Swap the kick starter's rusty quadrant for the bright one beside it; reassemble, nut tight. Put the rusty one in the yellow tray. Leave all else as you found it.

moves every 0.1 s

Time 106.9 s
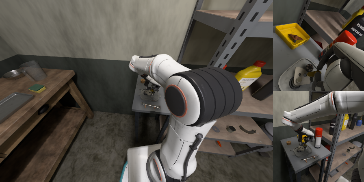C545 R537630385499600501599500515001t524550655i526582657m509564589r486560579l469560572e534531281

R504510488
R501511497
R500506500499501500500
hold
hold
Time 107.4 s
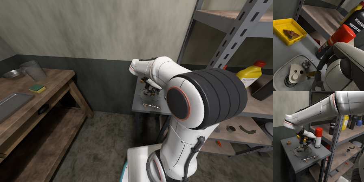C545 R538633382500600500599500513001t524550655i526582657m509564589r486560579l469560572e534531281

hold
R501500499
R501501499
R501502500
R501503500
R501503499
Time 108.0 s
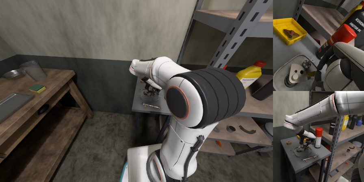C545 R538634382500600500599500513001t524550655i526582657m509564589r486560579l469560572e534531282

R501502499
R501502499
R501504499
R501505499
R500505500t501508497i502491496r500501500
